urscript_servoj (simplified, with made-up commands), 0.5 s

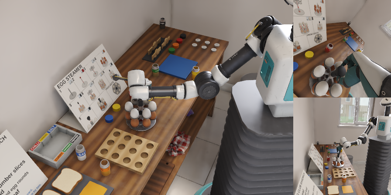R joints 38 -4 55 -40 -103 103, 527 -305 183, 0 -1 -100, -28 -96 1, 20, tips 13 22 124, 15 70 125, 6 45 63, -10 42 56, -22 41 51. Torso joints 445. Base. Camera 541 918 1268, -3 -74 -67, -100 5 -1
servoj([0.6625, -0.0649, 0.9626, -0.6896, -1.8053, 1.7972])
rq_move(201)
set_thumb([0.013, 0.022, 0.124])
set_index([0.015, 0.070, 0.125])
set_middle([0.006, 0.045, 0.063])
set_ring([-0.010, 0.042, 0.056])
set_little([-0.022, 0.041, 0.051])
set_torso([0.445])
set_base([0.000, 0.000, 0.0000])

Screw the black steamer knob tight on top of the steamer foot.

servoj([0.3840, -0.0203, 1.4439, -0.5375, -1.4381, 0.9169])
rq_move(178)
set_thumb([0.014, 0.016, 0.124])
set_index([0.015, 0.076, 0.125])
set_middle([0.006, 0.044, 0.070])
set_ring([-0.010, 0.040, 0.062])
set_little([-0.021, 0.040, 0.056])
